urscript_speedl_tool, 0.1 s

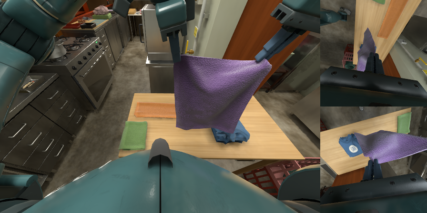R 279 127 292, -17 97 16, -99 -17 1, 4. L 43 127 293, 25 95 17, -5 -17 99, 2. Base. Head 0 49. Camera 1428, 0 75 66, 100 0 0

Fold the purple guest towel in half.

speedl(in_tool([-0.032, 0.024, 0.051, 0.00, 0.00, 0.00]), a=5) # right
rq_move(242) # right
speedl(in_tool([0.040, 0.035, 0.029, 0.00, 0.00, 0.00]), a=5) # left
rq_move(253) # left
set_base([0.000, 0.000, 0.00])
set_head([0.00, 0.00])
